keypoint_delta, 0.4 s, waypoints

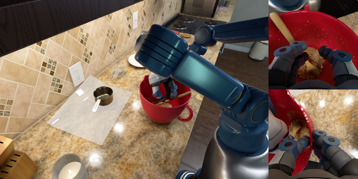R 194 433 583, -43 90 -5, 51 29 81, 0, tips 0 -16 115, 16 5 118, -15 7 119. L 139 444 473, 34 69 -64, -79 -15 -59, 22, tips 0 23 116, 15 -21 117, -15 -21 118. Camera 1491, 1 66 75, 100 -1 0

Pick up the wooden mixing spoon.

R500499500499501499499501499t500507496i501496497m500491495 L498500500503500499509501507t500501500i500499500m500500500
